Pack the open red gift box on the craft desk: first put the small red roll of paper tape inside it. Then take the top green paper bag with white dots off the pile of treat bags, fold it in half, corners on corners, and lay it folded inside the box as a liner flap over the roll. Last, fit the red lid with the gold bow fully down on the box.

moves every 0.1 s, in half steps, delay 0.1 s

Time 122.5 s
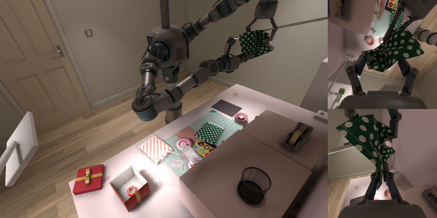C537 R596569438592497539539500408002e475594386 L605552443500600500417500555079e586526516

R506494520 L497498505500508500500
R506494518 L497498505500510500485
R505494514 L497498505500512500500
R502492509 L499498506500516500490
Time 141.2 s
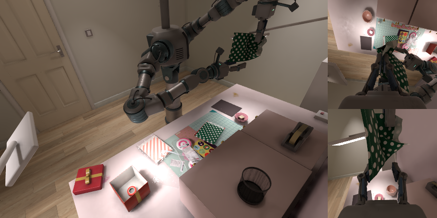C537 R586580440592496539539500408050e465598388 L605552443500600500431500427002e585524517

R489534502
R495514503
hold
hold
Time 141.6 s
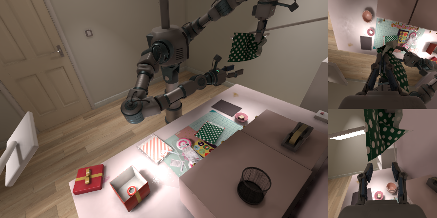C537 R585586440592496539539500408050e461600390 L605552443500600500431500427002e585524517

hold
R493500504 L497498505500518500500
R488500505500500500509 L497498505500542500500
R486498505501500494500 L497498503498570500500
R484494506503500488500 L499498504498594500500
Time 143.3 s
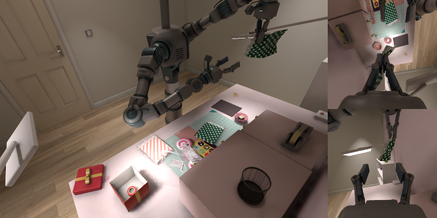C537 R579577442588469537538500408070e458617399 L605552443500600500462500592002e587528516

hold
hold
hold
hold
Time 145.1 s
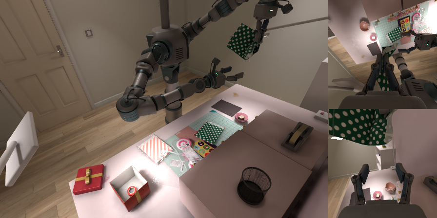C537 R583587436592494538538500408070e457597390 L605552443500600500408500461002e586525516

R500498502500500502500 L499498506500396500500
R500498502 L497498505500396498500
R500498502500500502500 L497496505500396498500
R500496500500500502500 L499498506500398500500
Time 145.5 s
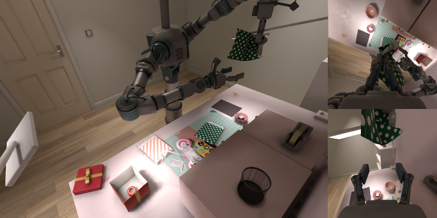C537 R583588435592496539539500408070e457595389 L605552443500600500462500408002e585524517

L499498506500406500500
L499498506500418500500
L499498506498438500500
L499498506498460500500
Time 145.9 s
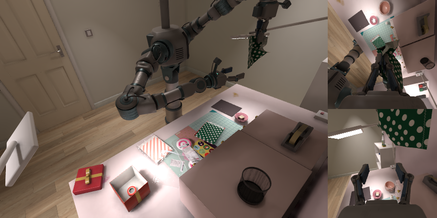C537 R583588434592496539539500408070e457594389 L605552443500600500526500403002e584523517

L499496506500480500500
hold
hold
hold
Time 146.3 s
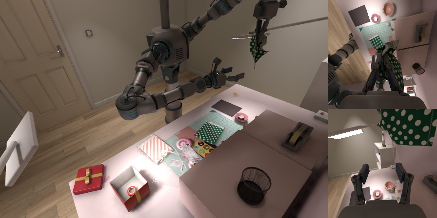C537 R583587434592496539539500408070e457594389 L605552443500600500539500408002e584523517

hold
L499498506500512500500
L499498506500526500500
R498494508 L497498505500542500500
R499490512 L497498505498556500500
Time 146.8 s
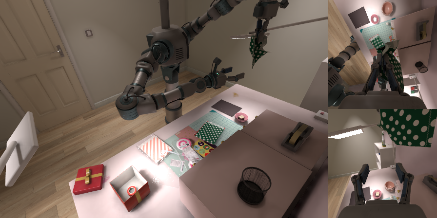C537 R583587435592496539539500408070e457594389 L605552443500600500530500405002e584523517

R499490512 L499498506498564500500
R501488513 L499498506500564500500
R501488513 L499498506500556500500
R500486510 L497498503500546500500
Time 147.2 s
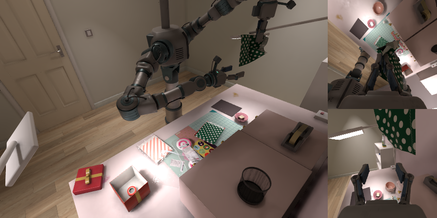C537 R583586436592496539539500408070e458595389 L605552443500600500486500401002e585524517

R500488508 L497498505500534500500
R501490506 L497498505500524500500e490504489
L499498506500514500500
L499498506500508500500
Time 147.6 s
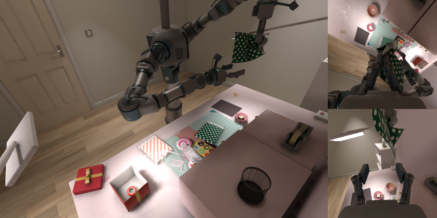C537 R584584437592496539539500408070e459595389 L605552443500600500459500409002e585524517

hold
hold
hold
R502480500489500502500
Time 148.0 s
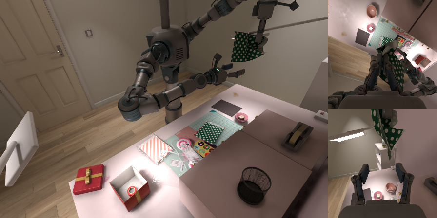C537 R584584437592496539539500408070e459595389 L605552443500600500456500410002e585524517

R504460499481500502480
R504442501479502503500
R502434509481502504500
R503428513481502504500
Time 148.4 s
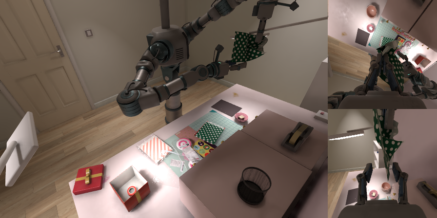C537 R585575436593503538538489408050e461587386 L605552443500600500456500410002e585524517

R503428515481502504486
R504434517483500504500
R504444517486500505488
R501462513
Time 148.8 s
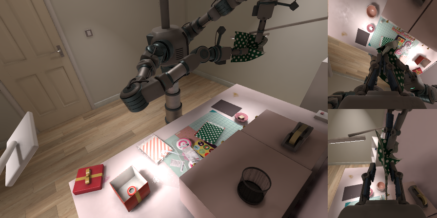C537 R586561439592511537538479410034e467580384 L605552443500600500456500410002e585524517

R499478506
R499490504
hold
hold
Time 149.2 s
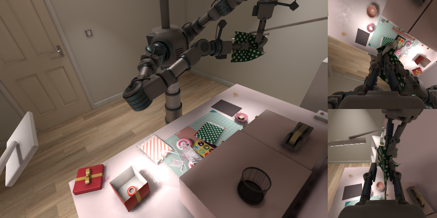C537 R586557440592512536538478410030e471578384 L605552443500600500456500410002e585524517

hold
R499496504498502500480
R499496504498502500470
R499496504500500500500
hold
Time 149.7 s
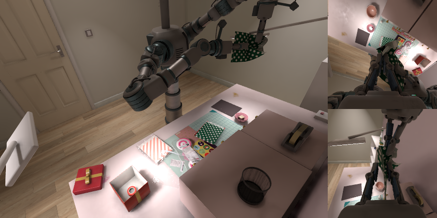C537 R586557439593512535537477410014e471579383 L605552443500600500456500410002e585524517

hold
R499498504500500498500 L499498506500498500500
R498500501507498496500 L499498506500482500500
R494504501512498493500 L497498505498466500500
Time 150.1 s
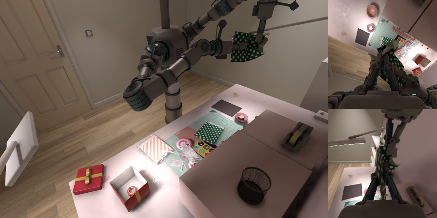C537 R586557439593512536537477410002e471579384 L605552443500600500457500410002e585524517

R492506500514498491500 L497498503498458500500
R492506500516498492500 L499498506500456500500
R496506499516498494500 L499498506500454500500
R499506498516498492500 L499498504500454500500
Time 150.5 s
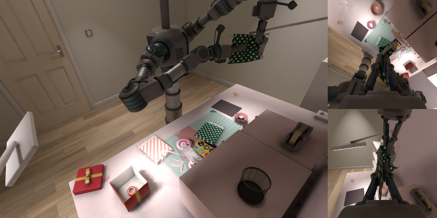C537 R585559438593503538538485409002e466580384 L605552443500600500484500401002e584523517

R499506496516498492500 L499498504500454500500
R497506497516498492500 L497498505500454500500
R497506497516498494500 L497496505498454500500
R499504498516500494500 L499496506498456500500
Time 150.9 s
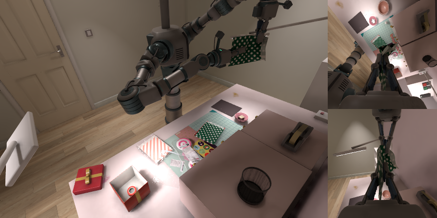C537 R584561436592492539538494408002e463584385 L605552443500600500519500402002e584523517

R500502502509500496500 L501496506500472500500
R501500504
L499498506
hold
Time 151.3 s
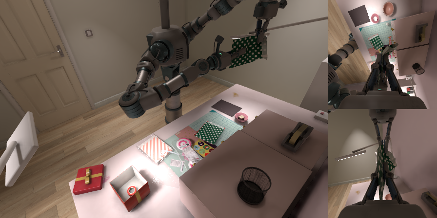C537 R585562435591486538539499408002e463589386 L605552443500600500539500408002e583523517

R497498505500500500500
hold
hold
R499498506
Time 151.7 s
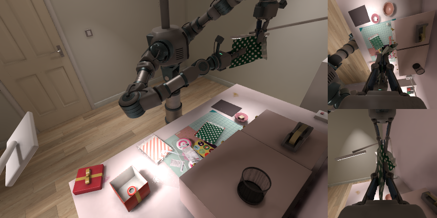C537 R584562435591486538539500408002e463589386 L605552443500600500539500408002e584523517

hold
R498498501
R497500497
R495502495
R495502497
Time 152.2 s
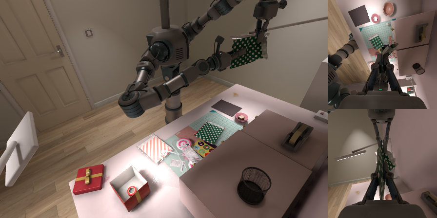C537 R584562434591486538539500408002e463588386 L605552443500600500538500408002e584523517

hold
R497500503
hold
hold
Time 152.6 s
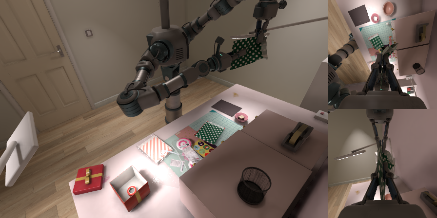C537 R584562433591486538539500408002e462587386 L604552443500600500538500408002e584523517

R497498505 L501494506500500500513
R498496508 L501494506500500500540
R495496511 L499496506500500500540
R488496514 L497500505500500500540
R480496514 L497498505498500500540
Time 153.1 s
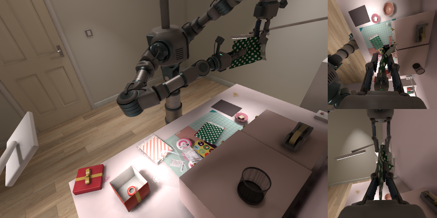C537 R584562434591486538539500408002e462587386 L605552443500600500538500408033e583523517

R475494517 L499498506498500500533
R475494517
R480496516
R487496509 L499498506
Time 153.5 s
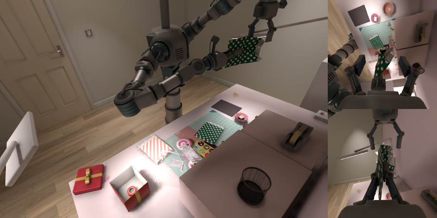C537 R580562436591486538538500408002e458588387 L605552443500600500538500408085e584522517

hold
hold
hold
R498492510 L497498505500524500495
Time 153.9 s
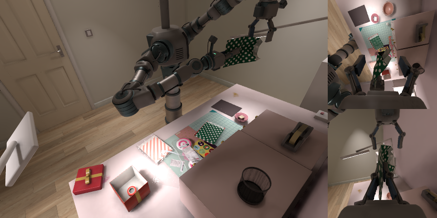C537 R578562436591486538539500408002e457588388 L605552443500600500538500408085e584522517

R495484513 L497498505500550500491
R494470515 L499498506500558500500
R494462515 L499498506500554500494
R495456511e507472496 L499498506500536500500
